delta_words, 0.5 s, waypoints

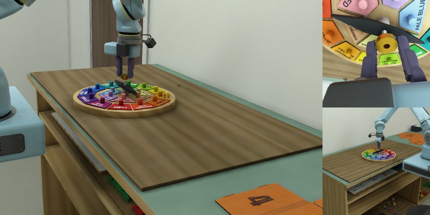R -86 266 1133, 1 100 0, -87 0 50, 29. Base. Camera 1126, 1 31 95, 100 -4 0

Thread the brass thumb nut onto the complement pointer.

R right 1 down 9 near 1 tipaway 1 close 29 B500500500
